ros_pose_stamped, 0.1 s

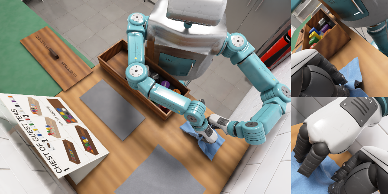R 542 199 65, 0 0 -100, 44 90 0, 0, tips 17 37 124, 22 51 126, 8 50 124. L 474 232 65, 0 0 -100, 44 90 0, 0, tips 13 -38 126, 21 -51 125, 3 -50 126. Base. Camera 775 -49 844, -43 -8 -90, -25 97 3
right_pose: {position: {x: 0.5420, y: 0.1994, z: 0.0653}, orientation: {x: -0.228, y: -0.974, z: 0.001, w: 0.002}}
right_gripper: {position: 0.0000}
right_thumb: {thumb_x: 0.0172, thumb_y: 0.0365, thumb_z: 0.1245}
right_index: {index_x: 0.0217, index_y: 0.0508, index_z: 0.1256}
right_middle: {middle_x: 0.0082, middle_y: 0.0503, middle_z: 0.1240}
left_pose: {position: {x: 0.4737, y: 0.2315, z: 0.0650}, orientation: {x: -0.225, y: -0.974, z: -0.001, w: 0.000}}
left_gripper: {position: 0.0000}
left_thumb: {thumb_x: 0.0134, thumb_y: -0.0375, thumb_z: 0.1255}
left_index: {index_x: 0.0208, index_y: -0.0508, index_z: 0.1255}
left_middle: {middle_x: 0.0029, middle_y: -0.0501, middle_z: 0.1264}
base: {forward: 0.0000, left: 0.0000, turn_left: 0.000}

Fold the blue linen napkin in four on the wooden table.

right_pose: {position: {x: 0.5407, y: 0.1975, z: 0.1013}, orientation: {x: -0.228, y: -0.974, z: 0.005, w: 0.002}}
right_thumb: {thumb_x: 0.0208, thumb_y: 0.0762, thumb_z: 0.1033}
right_index: {index_x: 0.0177, index_y: 0.0239, index_z: 0.1106}
right_middle: {middle_x: 0.0051, middle_y: 0.0397, middle_z: 0.1180}
left_pose: {position: {x: 0.4715, y: 0.2309, z: 0.1000}, orientation: {x: -0.229, y: -0.973, z: 0.000, w: 0.004}}
left_gripper: {position: 0.0002}
left_thumb: {thumb_x: 0.0204, thumb_y: -0.0810, thumb_z: 0.1017}
left_index: {index_x: 0.0188, index_y: -0.0247, index_z: 0.1110}
left_middle: {middle_x: 0.0057, middle_y: -0.0340, middle_z: 0.1172}
base: {forward: 0.0000, left: 0.0001, turn_left: 0.000}
